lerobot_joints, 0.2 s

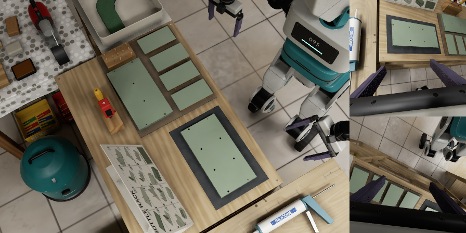R joints 23 118 2 129 126 -92 32, 271 -356 264, 2 0 -100, -6 100 0, 128. L joints 71 69 -50 121 97 -78 -136, 456 211 232, 36 -45 -82, -19 -90 40, 128. Torso joints 330. Base. Camera 1080 263 1628, -24 -31 -92, -72 70 -5
{"right_j1.pos": 23.2, "right_j2.pos": 117.6, "right_j3.pos": 1.8, "right_j4.pos": 129.4, "right_j5.pos": 126.0, "right_j6.pos": -92.0, "right_j7.pos": 31.6, "right_grip.pos": 100, "left_j1.pos": 71.2, "left_j2.pos": 69.3, "left_j3.pos": -49.9, "left_j4.pos": 120.7, "left_j5.pos": 96.5, "left_j6.pos": -77.7, "left_j7.pos": -136.0, "left_grip.pos": 100, "t1.pos": 330.4, "forward.pos": 0.0, "left.pos": 0.0, "turn_left.pos": 0.0}

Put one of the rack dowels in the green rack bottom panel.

{"right_j1.pos": 26.5, "right_j2.pos": 116.4, "right_j3.pos": -1.9, "right_j4.pos": 129.0, "right_j5.pos": 123.7, "right_j6.pos": -91.7, "right_j7.pos": 24.0, "right_grip.pos": 100, "left_j1.pos": 71.3, "left_j2.pos": 69.3, "left_j3.pos": -49.9, "left_j4.pos": 120.7, "left_j5.pos": 96.5, "left_j6.pos": -77.8, "left_j7.pos": -136.0, "left_grip.pos": 100, "t1.pos": 330.0, "forward.pos": 0.0, "left.pos": 0.0, "turn_left.pos": 0.0}
